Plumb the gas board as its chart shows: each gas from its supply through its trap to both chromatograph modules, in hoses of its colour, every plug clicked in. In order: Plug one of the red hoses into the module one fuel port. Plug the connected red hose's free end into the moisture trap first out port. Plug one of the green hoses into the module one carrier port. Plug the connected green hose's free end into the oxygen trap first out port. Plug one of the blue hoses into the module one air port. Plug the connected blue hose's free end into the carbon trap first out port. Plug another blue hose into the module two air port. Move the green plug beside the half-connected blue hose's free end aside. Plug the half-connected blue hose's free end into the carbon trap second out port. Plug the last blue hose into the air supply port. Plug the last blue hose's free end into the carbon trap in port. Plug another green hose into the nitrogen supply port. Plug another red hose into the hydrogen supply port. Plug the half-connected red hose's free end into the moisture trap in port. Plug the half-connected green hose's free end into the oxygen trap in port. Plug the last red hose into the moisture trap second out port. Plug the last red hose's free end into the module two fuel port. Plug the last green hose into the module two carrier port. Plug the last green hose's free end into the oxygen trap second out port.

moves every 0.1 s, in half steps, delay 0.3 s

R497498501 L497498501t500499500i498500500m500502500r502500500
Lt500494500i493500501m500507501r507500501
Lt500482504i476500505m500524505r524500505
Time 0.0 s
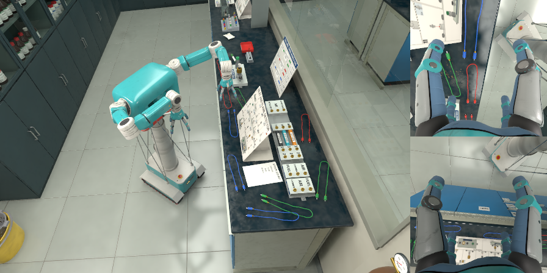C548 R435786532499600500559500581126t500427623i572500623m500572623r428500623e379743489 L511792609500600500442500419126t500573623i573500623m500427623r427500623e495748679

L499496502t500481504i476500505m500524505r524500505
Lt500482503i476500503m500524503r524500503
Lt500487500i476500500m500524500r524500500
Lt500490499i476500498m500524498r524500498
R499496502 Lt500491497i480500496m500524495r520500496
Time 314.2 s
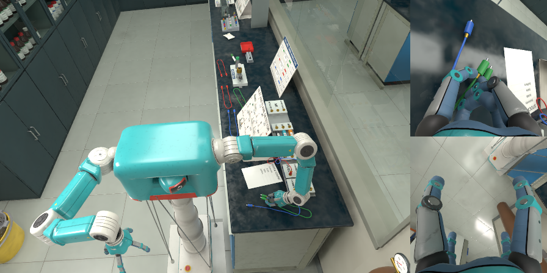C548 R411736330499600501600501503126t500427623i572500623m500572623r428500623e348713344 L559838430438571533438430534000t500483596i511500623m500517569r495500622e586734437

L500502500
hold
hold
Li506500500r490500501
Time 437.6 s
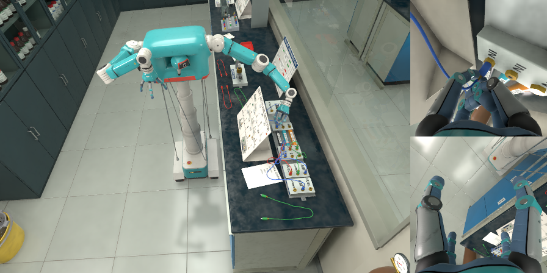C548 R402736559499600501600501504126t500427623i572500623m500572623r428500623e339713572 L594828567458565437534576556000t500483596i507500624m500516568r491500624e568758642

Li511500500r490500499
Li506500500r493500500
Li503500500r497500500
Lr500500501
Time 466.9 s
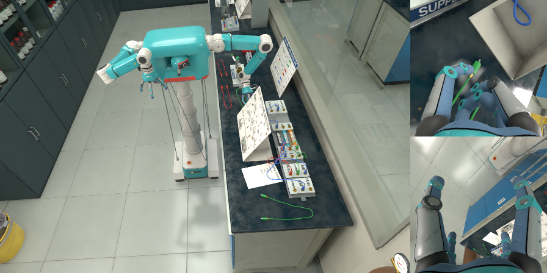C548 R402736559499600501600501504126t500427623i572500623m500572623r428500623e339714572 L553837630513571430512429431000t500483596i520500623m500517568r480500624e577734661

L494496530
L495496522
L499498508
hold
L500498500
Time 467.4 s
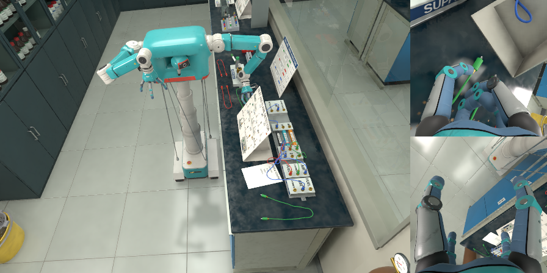C548 R402736559499600501600501504126t500427623i572500623m500572623r428500623e339714572 L552836633513571430512429430000t500482596i520500623m500517568r480500624e577734663

hold
hold
L504500491500498500500
L509504480500496500500
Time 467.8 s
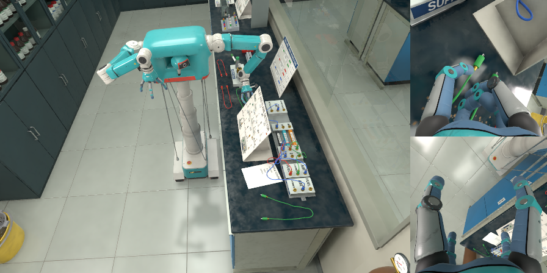C548 R402736559499600501600501504126t500427623i572500623m500572623r428500623e339714572 L552836634513571430512429431000t500482596i520500623m500517568r480500624e577734663

L506510481500496500500
L504516486500496500500
L504518491
L502518494500498500500
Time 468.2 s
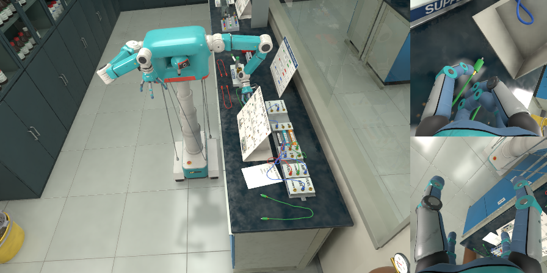C548 R402736559499600501600501504126t500427623i572500623m500572623r428500623e339714572 L553838630514571431514429431000t500483596i520500623m500517568r480500624e577735662

L501516498
L500512500
hold
L499500502
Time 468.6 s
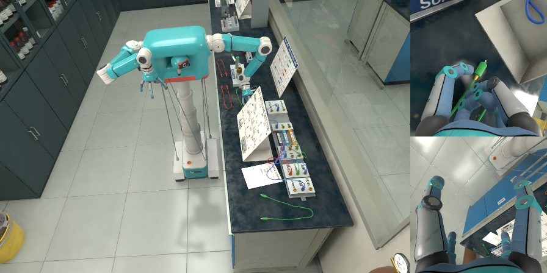C548 R402736559499600501600501504126t500427623i572500623m500572623r428500623e339714572 L553842629515571431515429431000t500482596i520500623m500517568r480500624e576739661

hold
Li501500500
hold
L499498502r500500499
hold
L501496503i501500500
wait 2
Li499500500r500500501
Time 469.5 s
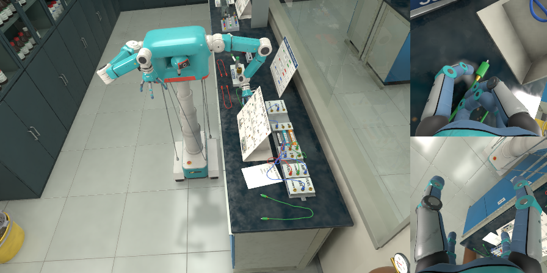C548 R402736559499600501600501504126t500427623i572500623m500572623r428500623e339714572 L554843629515571431515429431000t500482596i521500623m500517568r480500623e576740661

L500498500i491500500r509500500
Li490500500r510500500
Li490500500r510500500
Li491500500r508500500
hold
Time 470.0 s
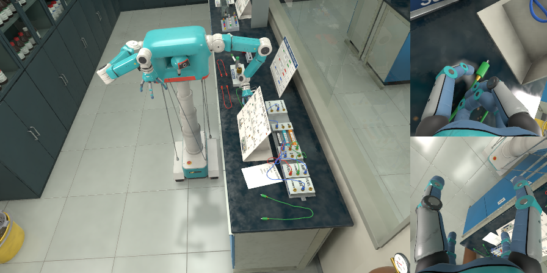C548 R402736559499600501600501504126t500427623i572500623m500572623r428500623e339714572 L554843629515571431515429431000t500483596i515500624m500517568r485500623e576740661

Li495500499r504500499
Li495500498r504500499
Li494500497r506500498
Li492500496r508500497
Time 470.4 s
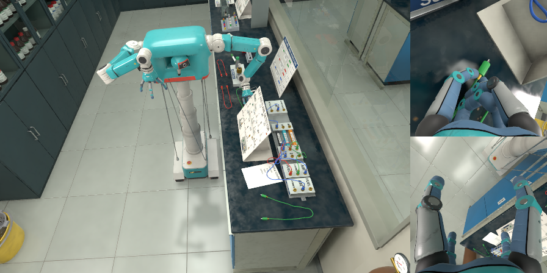C548 R402736559499600501600501504126t500427623i572500623m500572623r428500623e339714572 L554843629515571431515429431000t500482596i509500624m500517568r491500624e576740661

Li491500495r509500496
Li490500494r510500495
Li489500493r511500493
Li488500492
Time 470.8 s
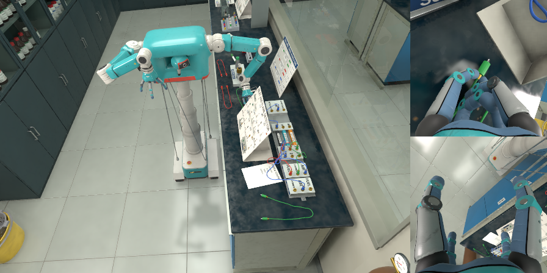C548 R402736559499600501600501504126t500427623i572500623m500572623r428500623e339714572 L554843629515571431515429431000t500482596i508500624m500517568r492500624e576740661

hold
L499490502
L499480502
L500470500
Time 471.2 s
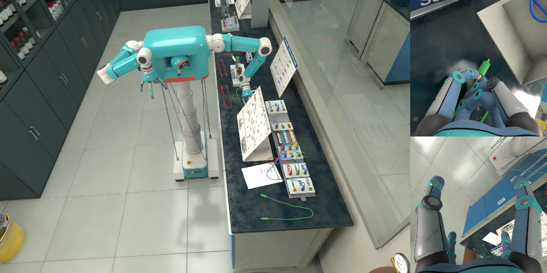C548 R402736559499600501600501504126t500427623i572500623m500572623r428500623e339714572 L554843629515571431515429431000t500483596i508500623m500517568r492500624e576740661

L500466500
L500476500
hold
hold
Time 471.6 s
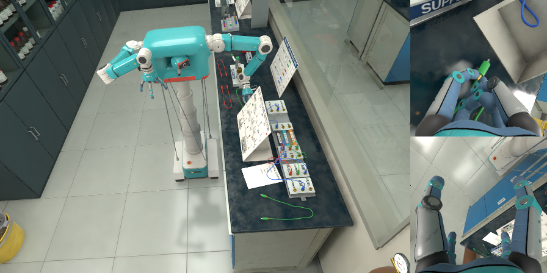C548 R402736559499600501600501504126t500427623i572500623m500572623r428500623e339714572 L553837629515571431515429431000t500482596i508500623m500517568r492500623e577735662

hold
L499480502
L501464503501502498500
L506466502499512487500
L508476501498520473500
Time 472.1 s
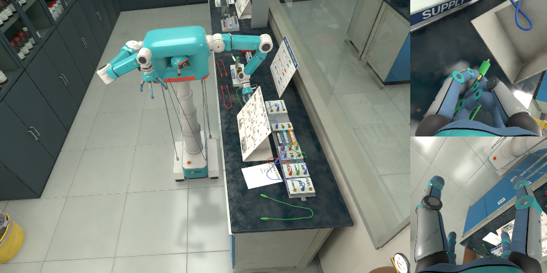C548 R402736559499600501600501504126t500427623i572500623m500572623r428500623e339714572 L553836629515571431515429431000t500483596i508500623m500516568r492500623e577732662

L520474504496526464500
L534466506496530459500
L547460507499532456500
L556456506501530457500
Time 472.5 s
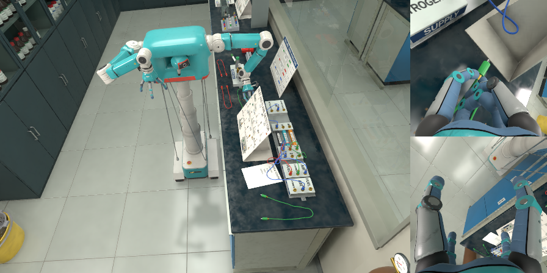C548 R402736559499600501600501504126t500427623i572500623m500572623r428500623e339714572 L556829629518567428493428431000t500482596i508500623m500517568r492500623e577728662

L562450507501528457500
L566448508500526459500
L569448507502524460500
L571448506503524458500
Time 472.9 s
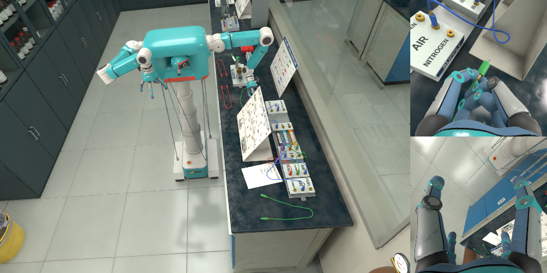C548 R402736559499600501600501504126t500427623i572500623m500572623r428500623e339714572 L566820630521561424459435436000t500482596i508500623m500517568r492500623e577718663

L566448502505524457500
L562450496508524456500
L558454490510524454500
L555456484510526454500
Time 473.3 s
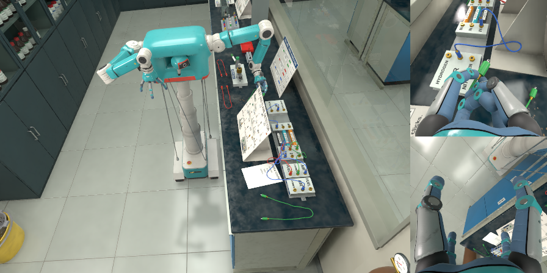C548 R402736559499600501600501504126t500427623i572500623m500572623r428500623e339714572 L583808631525555420426458448000t500483596i508500623m500516568r492500623e575707663

L550458480513526453500
L545462476516526452500
L540464467518526453500
L533466462519526454500
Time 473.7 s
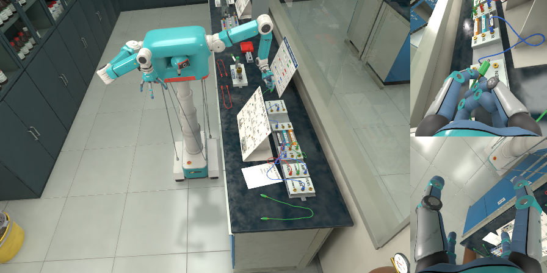C548 R402736559499600501600501504126t500427623i572500623m500572623r428500623e339714572 L594799628527552419409486460000t500482596i508500623m500517568r492500623e573699662

L527472461521528455500
L521478461524528454500
L514484462528530453500
L505490467530532454500
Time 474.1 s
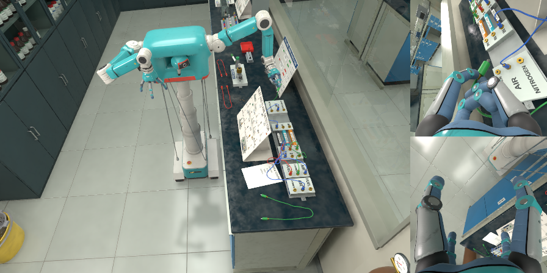C548 R402736559499600501600501504126t500427623i572500623m500572623r428500623e339714572 L602792620530553421405525481000t500483596i508500623m500517568r492500623e570692662

L497496475531532457500
L488504482530530460500e498494506
L480512490528528464500
L474518495527526468500
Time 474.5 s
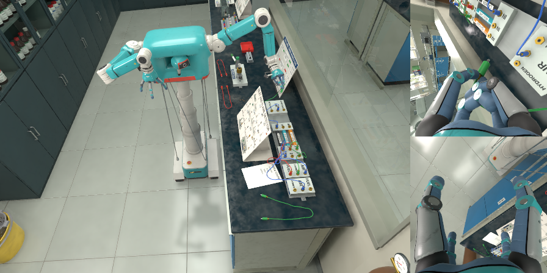C548 R402736559499600501600501504126t500427623i572500623m500572623r428500623e339714572 L605790612532559426419557511000t500483596i508500623m500516568r492500623e568689661

L470526500525526471500
L467530501523526475500
L470536505523524477500
L472542504519522480500
